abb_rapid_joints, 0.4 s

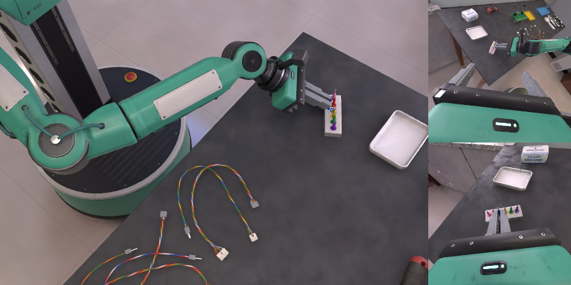R joints 66 6 -81 79 -156 51 53, 719 169 50, 69 45 -58, 54 -84 0, 5. L joints 32 64 -4 106 -76 80 -14, 569 391 270, 43 -66 -62, -71 -67 23, 110. Torso joints 575. Camera 934 -374 853, -36 35 -87, 77 64 -6
T_ROB_R: MoveAbsJ [66.0,5.7,-81.4,78.9,-155.6,50.6,53.2], vmax, fine, tool0;
T_ROB_R: g_MoveTo 4.8;
T_ROB_L: MoveAbsJ [31.9,64.4,-3.5,106.0,-76.2,80.4,-14.2], vmax, fine, tool0;
T_ROB_L: g_MoveTo 110.0;
Set_torso [575.0];

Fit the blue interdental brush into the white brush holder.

T_ROB_R: MoveAbsJ [66.2,4.2,-81.3,75.9,-155.2,49.1,52.3], vmax, fine, tool0;
T_ROB_R: g_MoveTo 0.0;
